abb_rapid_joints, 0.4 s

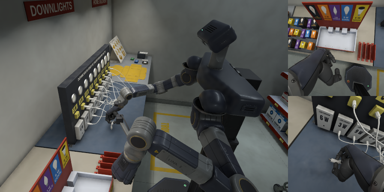R joints 41 52 -81 86 39 -70 58, 541 -123 62, -17 28 -94, 96 -18 -23, 0, tips 17 36 105, 19 56 107, 7 45 62, -10 43 56, -22 42 51. L joints 91 85 -66 102 95 -102 54, 355 384 301, -27 -51 -82, -69 -49 53, 11, tips 18 -29 106, 18 -66 107, 6 -44 74, -10 -40 66, -21 -39 60. Torso joints 644. Base. Camera 312 802 850, 4 -86 -50, -99 -9 8
T_ROB_R: MoveAbsJ [41.2,51.7,-81.1,85.5,39.2,-69.6,58.4], vmax, fine, tool0;
T_ROB_R: g_MoveTo 0.0;
T_ROB_R: Set_thumb [17.2,36.0,105.4];
T_ROB_R: Set_index [18.9,56.5,107.2];
T_ROB_R: Set_middle [6.8,45.2,62.3];
T_ROB_R: Set_ring [-10.1,42.6,56.0];
T_ROB_R: Set_little [-21.9,41.7,50.7];
T_ROB_L: MoveAbsJ [91.4,85.5,-65.7,101.7,94.9,-102.2,54.4], vmax, fine, tool0;
T_ROB_L: g_MoveTo 11.0;
T_ROB_L: Set_thumb [17.9,-28.8,106.0];
T_ROB_L: Set_index [17.7,-65.6,107.5];
T_ROB_L: Set_middle [6.5,-43.9,74.3];
T_ROB_L: Set_ring [-9.6,-40.0,65.9];
T_ROB_L: Set_little [-21.4,-39.2,59.9];
Set_torso [644.5];
Set_base [0.0,0.0,0.0];

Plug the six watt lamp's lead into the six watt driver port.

T_ROB_R: MoveAbsJ [33.0,50.8,-75.6,81.0,34.6,-74.6,76.9], vmax, fine, tool0;
T_ROB_R: g_MoveTo 0.6;
T_ROB_R: Set_thumb [21.4,60.8,87.3];
T_ROB_R: Set_index [23.9,33.4,89.0];
T_ROB_R: Set_middle [6.8,44.4,62.9];
T_ROB_R: Set_ring [-10.2,42.8,55.7];
T_ROB_R: Set_little [-21.3,41.3,51.6];
T_ROB_L: MoveAbsJ [91.4,85.4,-65.7,101.7,94.9,-102.1,54.4], vmax, fine, tool0;
T_ROB_L: g_MoveTo 11.1;
T_ROB_L: Set_thumb [18.2,-28.6,106.3];
T_ROB_L: Set_index [17.2,-65.8,107.8];
T_ROB_L: Set_middle [6.6,-43.9,73.8];
T_ROB_L: Set_ring [-9.7,-40.6,66.4];
T_ROB_L: Set_little [-21.2,-39.2,60.0];
Set_base [0.1,0.0,0.0];
